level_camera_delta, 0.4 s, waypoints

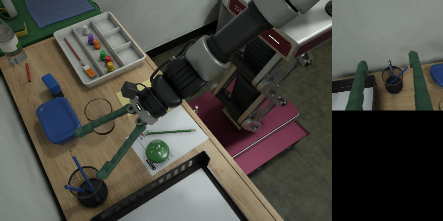R -160 575 266, -77 44 -46, -53 -6 85, 96. Camera 799, 0 84 55, 100 0 0

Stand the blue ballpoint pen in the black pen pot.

R503495502500500500500
